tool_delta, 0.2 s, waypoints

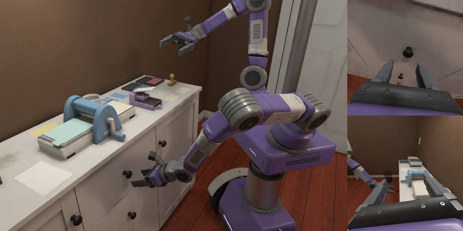R -10 261 1136, -59 14 -79, -80 -23 56, 94. L -133 682 776, -78 50 38, 44 0 90, 60. Camera 1352, 0 47 89, 100 0 0

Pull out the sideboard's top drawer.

R500500500 L503502506500500500496
